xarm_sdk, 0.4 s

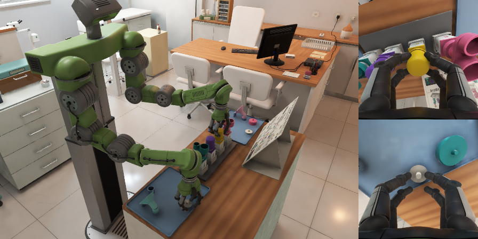R 544 -168 36, 0 0 -100, 65 76 0, 25, tips 18 -21 147, 18 21 147, -18 21 147, -18 -21 147. L 541 240 149, 2 0 -100, 43 90 1, 24, tips 20 18 145, 18 -21 145, -18 -20 145, -18 20 145. Base. Camera 828 -850 952, -36 76 -55, 90 43 -1
right.set_servo_cartesian([544.2, -168.0, 36.3, -179.9, 0.1, 139.5])
right.set_gripper_position(171)
right.move_thumb(18.3, -20.6, 146.7)
right.move_index(18.4, 20.7, 146.6)
right.move_middle(-18.4, 20.6, 146.7)
right.move_ring(-18.4, -20.6, 146.6)
left.set_servo_cartesian([541.1, 240.0, 148.8, 179.6, 0.9, 154.4])
left.set_gripper_position(161)
left.move_thumb(20.2, 18.4, 145.3)
left.move_index(18.4, -21.5, 145.2)
left.move_middle(-18.4, -19.9, 145.0)
left.move_ring(-18.4, 19.5, 145.3)
base.move(0.0, 0.0, 0.0)

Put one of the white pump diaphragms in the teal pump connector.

right.set_servo_cartesian([546.5, -167.1, 35.7, -179.8, 0.1, 139.5])
right.move_thumb(18.3, -20.9, 146.8)
right.move_index(18.4, 21.2, 146.1)
right.move_middle(-18.4, 20.6, 146.4)
right.move_ring(-18.4, -20.6, 146.2)
left.set_servo_cartesian([540.2, 240.5, 150.1, 180.1, 0.4, 154.5])
left.set_gripper_position(61)
left.move_thumb(18.5, -13.0, 128.7)
left.move_index(18.4, 22.5, 119.5)
left.move_middle(-16.4, 22.8, 119.3)
left.move_ring(-16.4, -23.2, 118.7)
